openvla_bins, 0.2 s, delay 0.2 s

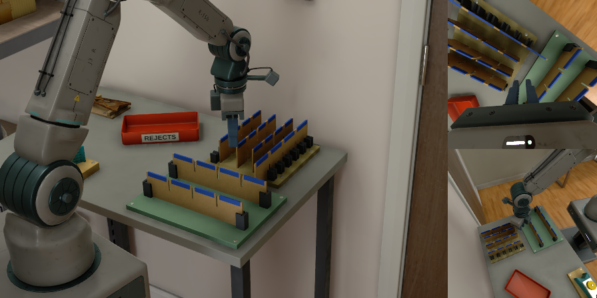R 20 -22 1625, 4 87 49, 3 49 -87, 14. Base. Camera 869, -4 -87 -49

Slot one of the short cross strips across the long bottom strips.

141 116 149 127 79 101 33 128 128 128
